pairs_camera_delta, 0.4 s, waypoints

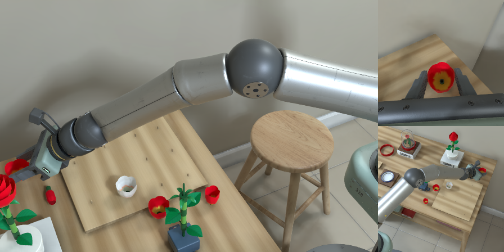R -378 92 1072, -83 38 42, 4 -69 72, 50. Base. Camera 849, 1 -72 -69

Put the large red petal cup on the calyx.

position x=+97 y=-45 z=-107 rotation rx=+0.3 ry=-5.5 rz=-5.4 grip=-2 | base forward=+0 left=+0 turn_left=+0.0
